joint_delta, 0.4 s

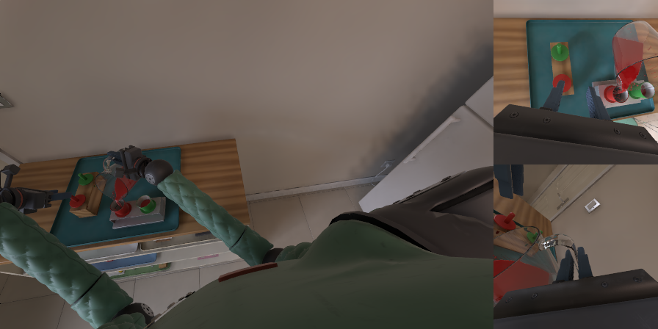R joints 8 -6 -33 104 23 -29 93, 728 233 246, 72 69 -7, 33 -26 91, 9. L joints 11 2 28 116 27 -107 132, 679 430 193, 47 -30 -83, -54 -84 0, 42. Torso joints 916. Base. Camera 127 -25 824, 53 -24 -82, -41 -91 0

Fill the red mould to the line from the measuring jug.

R500501499501499502498491 B500500500
